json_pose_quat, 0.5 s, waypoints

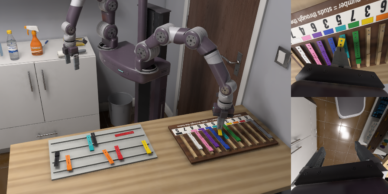R 307 -202 179, 1 0 -100, 0 100 0, 94. L -37 647 67, 1 0 -100, -68 73 0, 2. Base. Camera 1026 1266 950, -57 -63 -53, -76 65 3
{"right": {"position": [0.307, -0.202, 0.179], "rotation": [0.003, 0.000, 1.000, -0.002], "gripper": 0.094}, "left": {"position": [-0.037, 0.647, 0.067], "rotation": [0.003, -0.365, 0.931, -0.001], "gripper": 0.002}, "base": [0.000, 0.000, 0.000]}

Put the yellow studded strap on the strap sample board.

{"left": {"position": [-0.132, 0.685, 0.060], "rotation": [0.000, -0.554, 0.832, 0.002], "gripper": 0.000}}
